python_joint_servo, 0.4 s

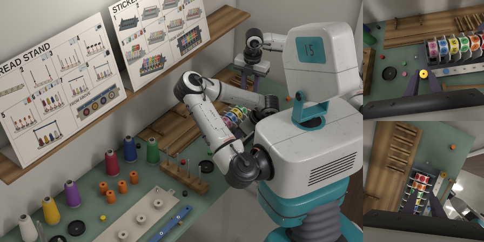R joints 102 20 -88 79 -80 98 115, 505 -79 130, 0 0 -100, -81 -58 0, 36. L joints 115 9 -108 125 -97 87 -42, 377 56 60, 45 20 -87, 40 -91 0, 26. Torso joints 277. Base. Camera -810 832 1382, 68 -32 -66, -44 -90 -2
right.servo_j([1.779, 0.346, -1.535, 1.384, -1.396, 1.710, 2.004])
right.gripper.move(0.036)
left.servo_j([2.004, 0.150, -1.883, 2.182, -1.701, 1.520, -0.724])
left.gripper.move(0.026)
torso.move(0.277)
base.move(0.000, 0.000, 0.000)

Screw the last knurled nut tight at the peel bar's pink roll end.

left.servo_j([1.997, 0.147, -1.892, 2.180, -1.711, 1.516, -0.721])
left.gripper.move(0.000)
